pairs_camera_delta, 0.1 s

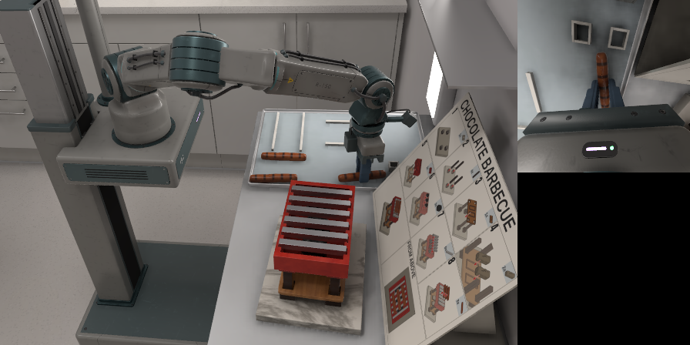R 237 3 1141, 5 77 63, 12 63 -77, 17. Base. Camera 1637, -5 -77 -63

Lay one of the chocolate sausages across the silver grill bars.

position x=-1 y=-14 z=-13 rotation rx=+0.0 ry=-0.4 rz=-0.3 grip=-17 | base forward=+0 left=+0 turn_left=+0.0
